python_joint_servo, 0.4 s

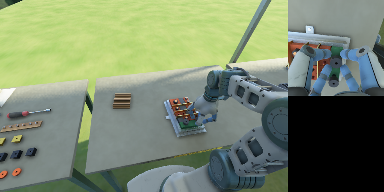R joints 81 -70 -8 128 0 60 -151, 346 -213 81, 0 0 -100, -77 64 0, 38, tips 0 -29 157, 28 0 157, 0 28 157, -28 0 157. Torso joints 527. Base. Camera 20 147 651, 69 -14 -72, -20 -98 0
arm.servo_j([1.409, -1.220, -0.146, 2.236, -0.002, 1.053, -2.633])
arm.gripper.move(0.038)
arm.move_thumb(0.000, -0.029, 0.157)
arm.move_index(0.028, 0.000, 0.157)
arm.move_middle(0.000, 0.028, 0.157)
arm.move_ring(-0.028, 0.000, 0.157)
torso.move(0.527)
base.move(0.000, 0.000, 0.000)

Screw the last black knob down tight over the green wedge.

arm.servo_j([1.410, -1.219, -0.149, 2.238, -0.004, 1.052, -2.633])
arm.gripper.move(0.032)
arm.move_thumb(0.000, -0.023, 0.157)
arm.move_index(0.024, 0.000, 0.157)
arm.move_middle(0.000, 0.023, 0.157)
arm.move_ring(-0.024, 0.000, 0.157)
